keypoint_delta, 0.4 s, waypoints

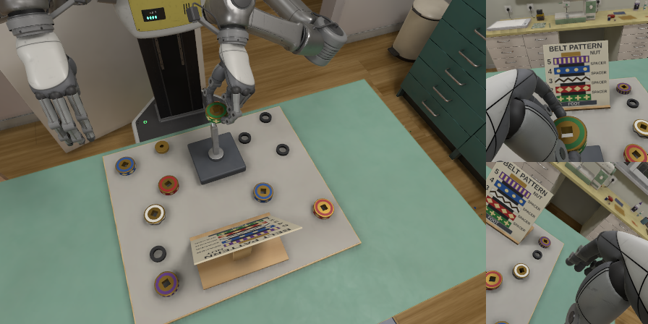R -297 475 409, 0 100 0, 34 0 -94, 104, tips 9 -10 133, 25 112 135, 7 113 135, -11 113 131. L -44 542 470, -40 87 -29, -56 2 83, 29, tips 14 -18 124, 17 -80 124, 7 -48 67, -11 -46 60. Base. Camera 1561, 2 84 53, 100 -3 0

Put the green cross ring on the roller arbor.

R500500500 L491585495510500487493499511t500492499i501508498m500500500r500500500 B500500500
